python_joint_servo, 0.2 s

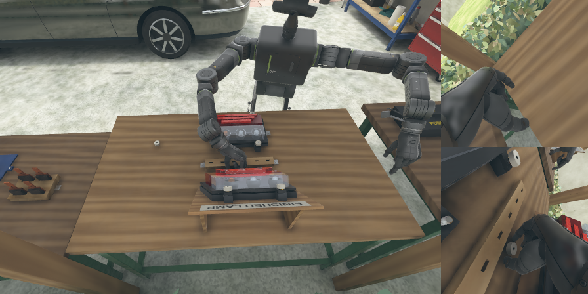R joints 96 24 -86 44 124 -64 -104, 707 -133 15, 44 11 -89, -25 97 0, 21, tips 15 22 125, 15 72 125, 6 43 74, -10 40 66, -21 39 60. L joints 128 72 -118 88 88 -53 18, 573 463 73, 0 0 -100, -100 -1 0, 47, tips 15 -5 125, 15 -89 126, 6 -43 74, -10 -40 66, -21 -39 60. Torso joints 176. Base. Camera 1200 -88 783, -62 -14 -77, -21 98 -1
right.servo_j([1.671, 0.415, -1.499, 0.760, 2.171, -1.124, -1.815])
right.gripper.move(0.021)
right.move_thumb(0.015, 0.022, 0.125)
right.move_index(0.015, 0.072, 0.125)
right.move_middle(0.006, 0.043, 0.074)
right.move_ring(-0.010, 0.040, 0.066)
right.move_little(-0.021, 0.039, 0.060)
left.servo_j([2.236, 1.256, -2.066, 1.538, 1.531, -0.927, 0.315])
left.gripper.move(0.047)
left.move_thumb(0.015, -0.005, 0.125)
left.move_index(0.015, -0.089, 0.126)
left.move_middle(0.006, -0.043, 0.074)
left.move_ring(-0.010, -0.040, 0.066)
left.move_little(-0.021, -0.039, 0.060)
torso.move(0.176)
base.move(0.000, 0.000, 0.000)

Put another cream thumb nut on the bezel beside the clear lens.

right.servo_j([1.670, 0.415, -1.498, 0.759, 2.172, -1.125, -1.815])
right.gripper.move(0.010)
right.move_thumb(0.015, 0.029, 0.125)
right.move_index(0.015, 0.061, 0.125)
left.move_middle(0.006, -0.044, 0.074)
